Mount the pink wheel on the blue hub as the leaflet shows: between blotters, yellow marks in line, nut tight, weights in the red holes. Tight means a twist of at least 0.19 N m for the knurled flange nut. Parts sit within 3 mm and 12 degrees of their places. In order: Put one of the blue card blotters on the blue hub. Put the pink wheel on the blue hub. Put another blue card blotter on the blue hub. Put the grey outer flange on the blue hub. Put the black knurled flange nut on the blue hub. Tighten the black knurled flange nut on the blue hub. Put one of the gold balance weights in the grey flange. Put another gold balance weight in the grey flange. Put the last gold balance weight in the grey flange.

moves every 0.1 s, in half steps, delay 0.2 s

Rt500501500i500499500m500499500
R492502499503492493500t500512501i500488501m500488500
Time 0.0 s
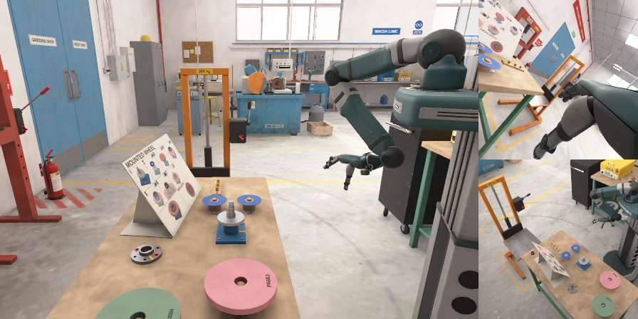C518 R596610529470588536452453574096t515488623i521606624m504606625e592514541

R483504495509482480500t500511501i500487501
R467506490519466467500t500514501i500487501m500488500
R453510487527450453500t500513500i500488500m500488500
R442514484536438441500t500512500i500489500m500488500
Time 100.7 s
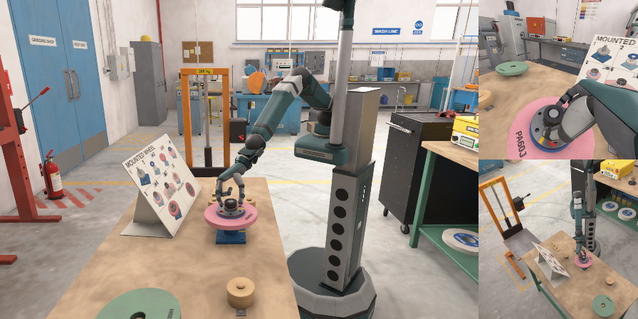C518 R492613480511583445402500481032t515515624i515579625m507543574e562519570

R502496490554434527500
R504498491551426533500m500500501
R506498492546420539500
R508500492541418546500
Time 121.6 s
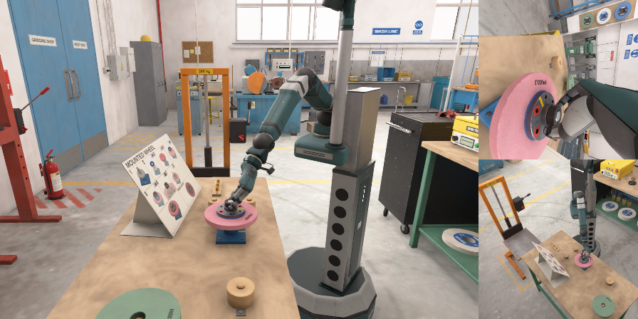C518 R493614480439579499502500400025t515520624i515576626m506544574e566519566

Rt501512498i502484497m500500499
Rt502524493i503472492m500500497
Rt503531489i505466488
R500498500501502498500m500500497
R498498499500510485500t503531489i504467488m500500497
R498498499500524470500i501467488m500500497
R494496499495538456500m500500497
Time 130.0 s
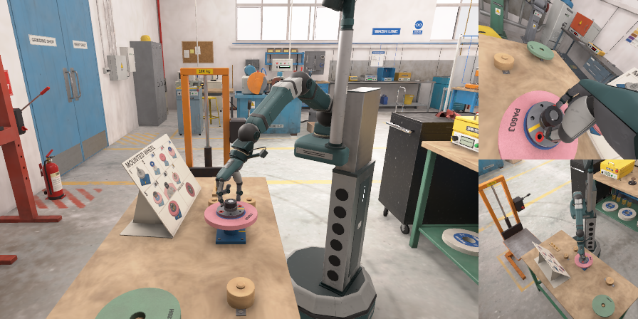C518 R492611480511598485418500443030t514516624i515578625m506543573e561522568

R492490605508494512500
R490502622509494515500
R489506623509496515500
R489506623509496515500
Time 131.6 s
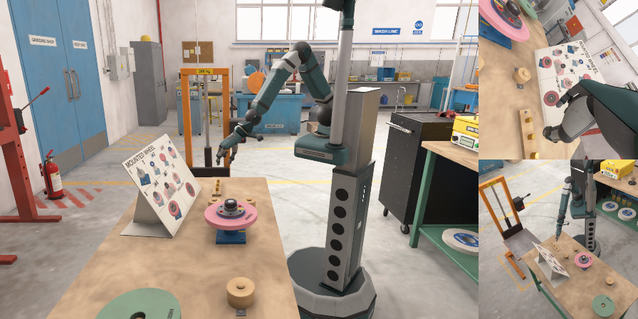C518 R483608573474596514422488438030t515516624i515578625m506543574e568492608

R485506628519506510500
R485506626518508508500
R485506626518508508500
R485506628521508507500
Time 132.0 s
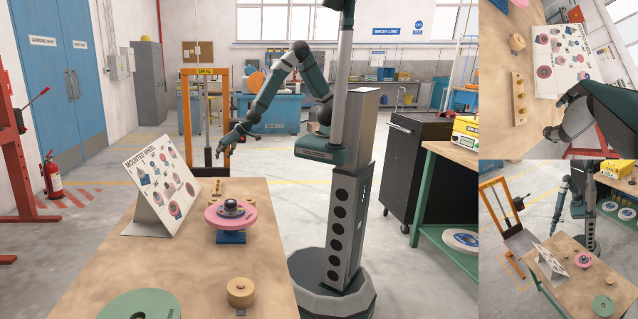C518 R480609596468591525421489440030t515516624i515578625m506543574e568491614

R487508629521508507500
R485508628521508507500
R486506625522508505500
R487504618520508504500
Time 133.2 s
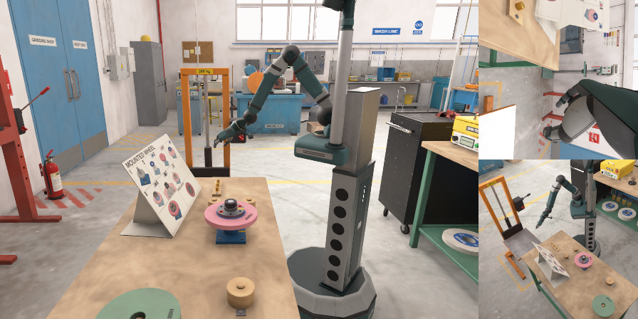C518 R474611651466576556415500448030t515516624i515578625m506543574e562495632

R500500500 B498500496
B496500489
B492500481
B489500474
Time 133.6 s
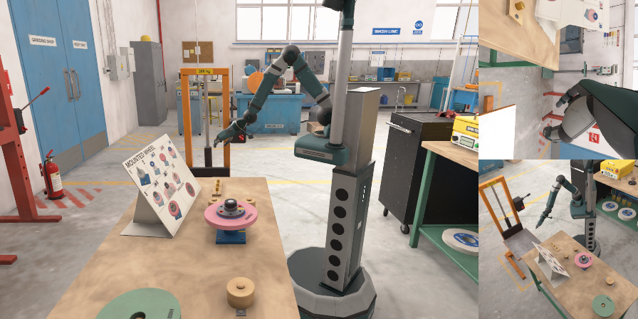C518 R474611652466576556414500448030t515516624i515578625m506543574e562495632

R501500503 B486500467
B484501460
B481501453
B479501447
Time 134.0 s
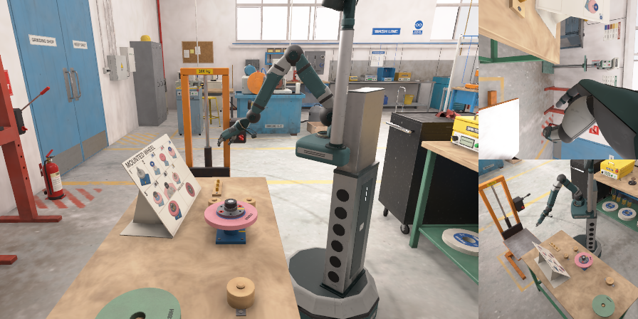C518 R482611661471576559410500456030t515516624i515578625m506543574e568495634

B476501442
R502498501 B474502436
B471502430
B470502427
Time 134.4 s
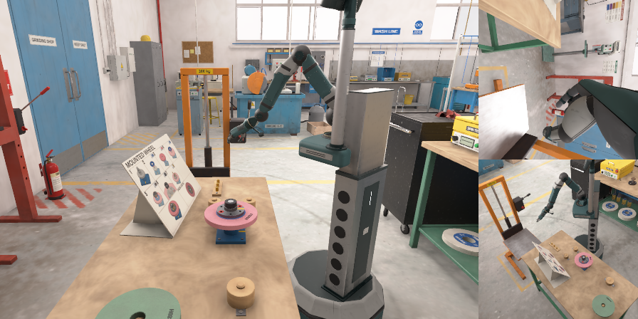C518 R495611674480576562405500468030t515516624i515578625m506543574e576495635

B468502424
B467503419
R501500503 B466503416
B465503415
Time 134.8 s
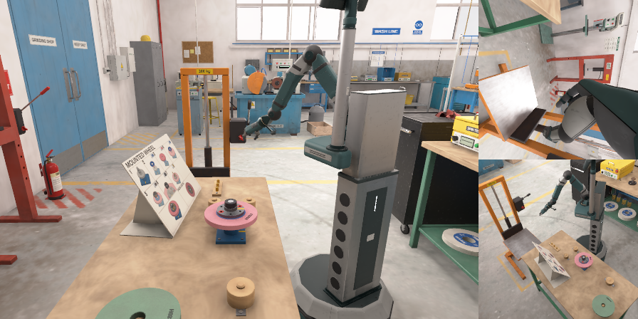C518 R523611692495576565400500492030t515516624i515578625m506543574e595495635

B464503415
R501500498500500500500 B464503413
B464503413
B465503414
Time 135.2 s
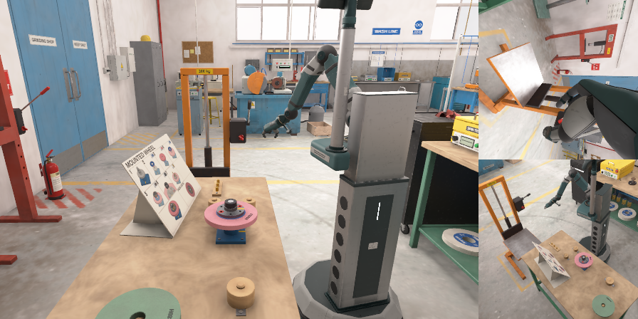C518 R552611703510576565401501514030t515516624i515578625m506543574e607495632

B465503414
B466503416
B466503419
B468503422
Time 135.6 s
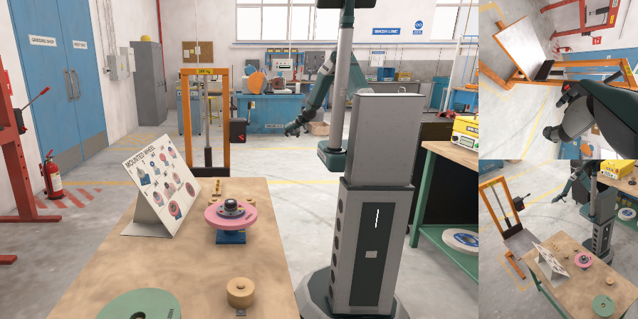C518 R591611707527576559409500541030t515516624i515578625m506543574e625495621

B469503426
B471503431
B473502436
R500500500 B476502441
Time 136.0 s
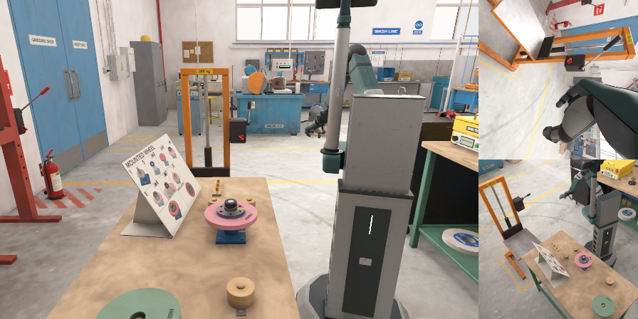C518 R619611702539576553419500559030t515516624i515578625m506543574e634495614

R499500502 B478502446
B480502451
B482502458
R500500500 B485501464
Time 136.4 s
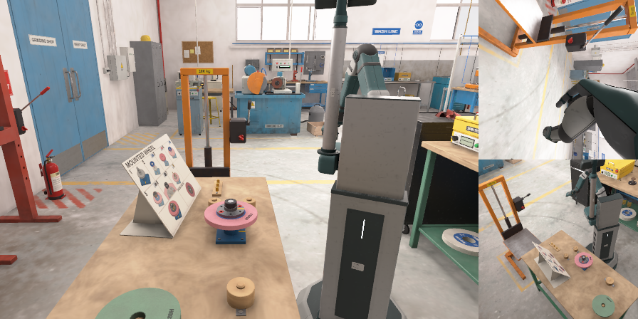C518 R644611693548576544432500573030t515516624i515578625m506543574e642495602

B489501472
B492501478
R500500500 B494501484
R498500499
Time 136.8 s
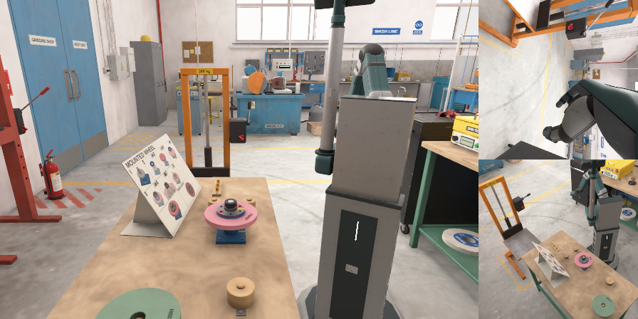C518 R654611687552576540439500579030t515516624i515578625m506543574e644495597

B496501500
R499500502500500500500 B490501509
B480501521
B471500535
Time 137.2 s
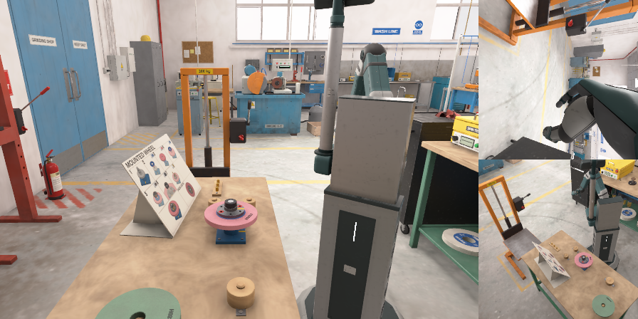C518 R657611685553576539441500581030t515516624i515578625m506543574e645495596

R496498498 B462499548
R496500498 B454498558
B447497566
B441496572
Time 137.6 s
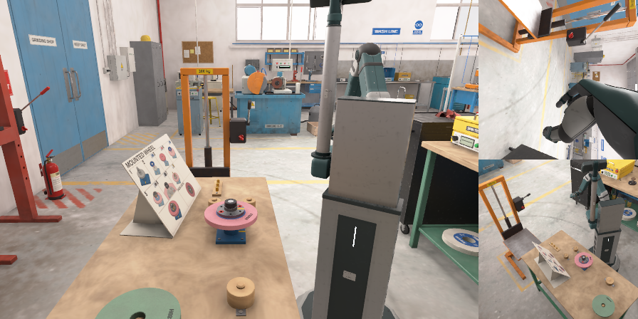C518 R640611677550576542435500576030t515516624i515578625m506543574e634495587

B436495577
B431494580
R498498499 B428493582
B427493581
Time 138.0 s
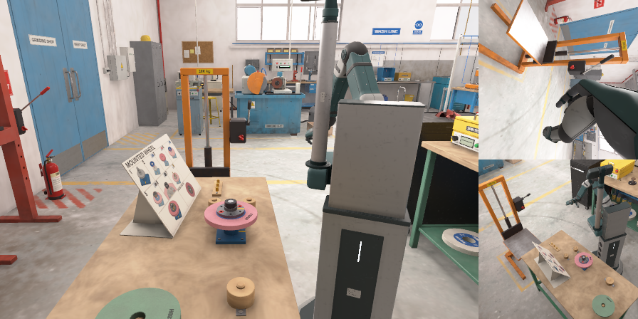C518 R596611652540576552421500561030t515516624i515578625m506543574e607495559

B427493580
R503500499500500500500 B428493578
R501500498 B429493575
B432494569
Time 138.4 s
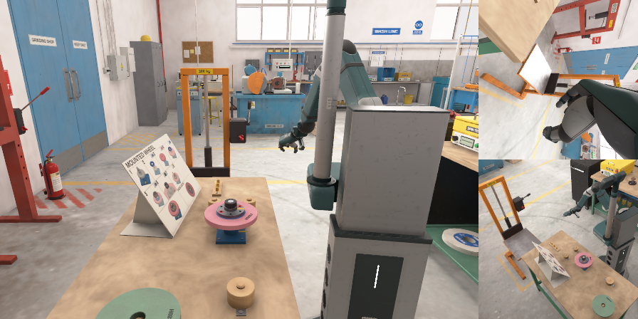C518 R560611619529576559410500543030t515516624i515578625m506543574e591495534

B437495563
B444495557
R501500503 B451496550
B458497541
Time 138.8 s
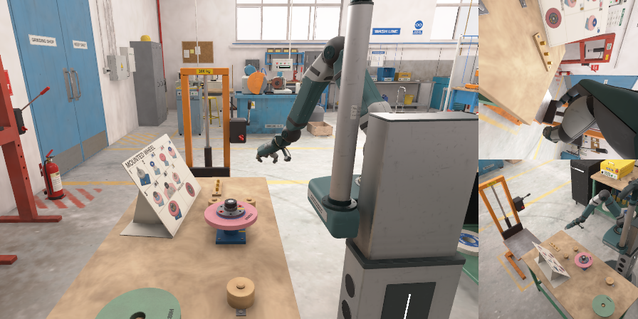C518 R527611572514576564402500521030t515516624i515578625m506543574e577495494

B466497532
R501502503 B475498524
B484498513
R502502505
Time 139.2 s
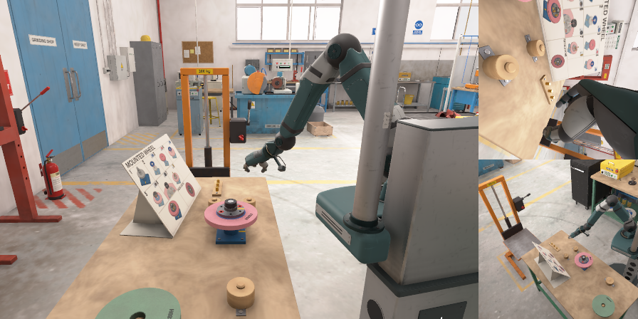C518 R516611547507576565400500510030t515516624i515578625m506543574e574495478

R501500503
hold
hold
hold
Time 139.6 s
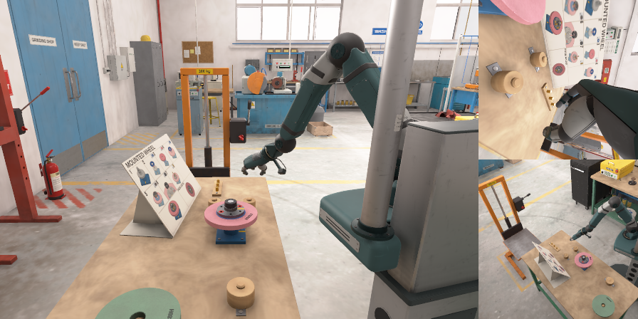C518 R515611542506576565400500508030t515516624i515578625m506543574e574495474

hold
hold
hold
hold
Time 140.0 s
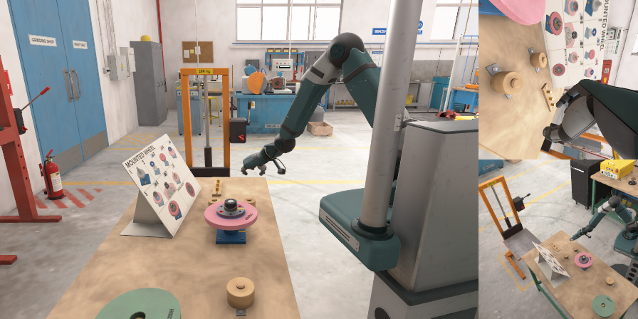C518 R514611541505576565400500508030t515516624i515578625m506543574e574495474

hold
R487504510492506503500t501505500i500494500 B500500500
R472506521483514508500t501511500i500488500
R454512537474524515500t501511500i500488500
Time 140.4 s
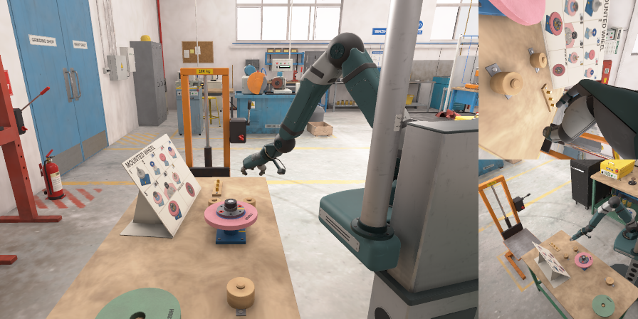C518 R513611542506577564400500509028t515517624i515577625m506543574e574495474

R438516548465532520500t500502500i500498500
R422520560456542522500t501512498i502488497m500500498
R411522567450548525500t500502500i500498500m500500501
R408524569450552525500m500500501
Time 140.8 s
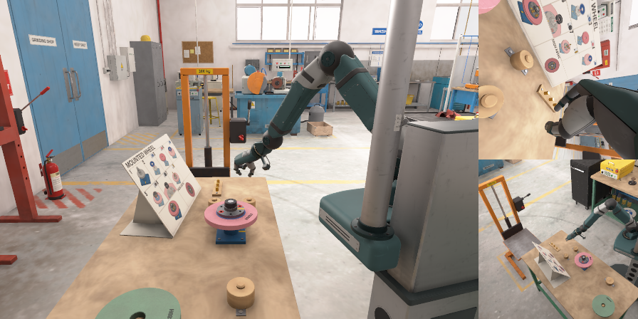C518 R504615549507589546404493528016t515525624i515568625m506543574e570500478

R411524567453554524500t500503499i500497499m500500501
R424522557461548520500t501517495i502483494m500500497
R439522546470538515500t500503499i500496499m500500499
R459524530480526511500t500508498i501492498m500500497
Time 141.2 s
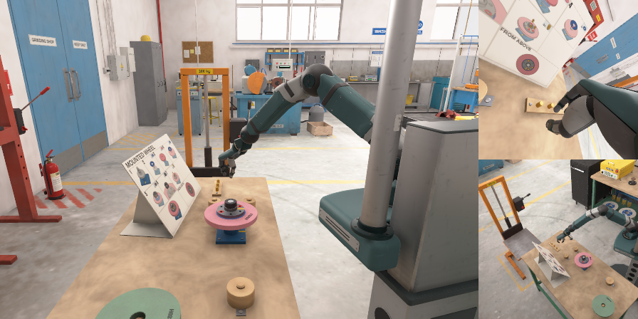C518 R485620562502599510423495563007t516531623i516562624m506543574e560515489

R477528518491516507500t499490503i498512504m500500502
R490526509496508505500
R496520505
R499514502
